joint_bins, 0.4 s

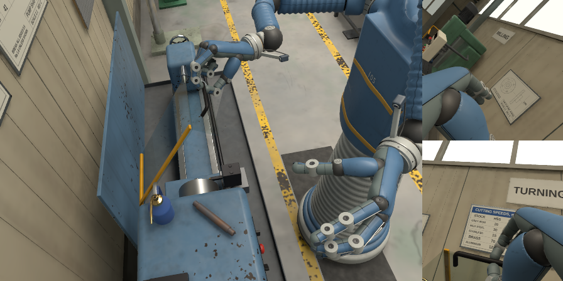R joints 89 21 102 103 6 59 -83, 820 136 630, 68 50 -54, 63 -2 77, 0, tips 29 57 176, 33 88 178, 11 72 101, -19 69 91. L joints 159 -11 -44 137 -12 54 109, 628 608 680, 98 -9 -18, -10 -99 -9, 154, tips 26 17 196, 37 -167 199, 7 -168 200, -22 -169 194. Torso joints 559. Camera 817 930 1316, 0 -64 -76, -98 14 -11

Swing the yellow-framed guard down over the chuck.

100 134 113 163 70 151 143 0 128 128 128 128 128 128 128 128 128 128 128 128 127 128 128 128 129 129 128 255 128 128 128 128 128 128 128 128 128 128 128 128 129
